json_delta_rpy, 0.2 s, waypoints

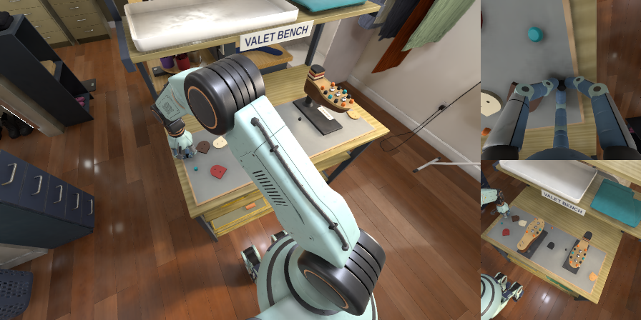R 531 216 26, 1 0 -100, 68 74 0, 13, tips 0 -13 147, 14 8 147, -12 7 148. Base. Camera 36 181 661, 49 -22 -84, -41 -91 0

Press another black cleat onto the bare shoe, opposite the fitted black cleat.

{"arm": {"position": {"x": -0.3, "y": 0.1, "z": -1.0}, "rotation": {"roll": 0.0, "pitch": 0.1, "yaw": 0.0}, "grip": 0.00, "thumb": {"thumb_x": 0.0, "thumb_y": 10.0, "thumb_z": -5.0}, "index": {"index_x": -11.0, "index_y": -7.0, "index_z": -7.0}, "middle": {"middle_x": 13.0, "middle_y": -8.0, "middle_z": -8.0}}, "base": {"forward": -0.1, "left": 0.0, "turn_left": 0.0}}
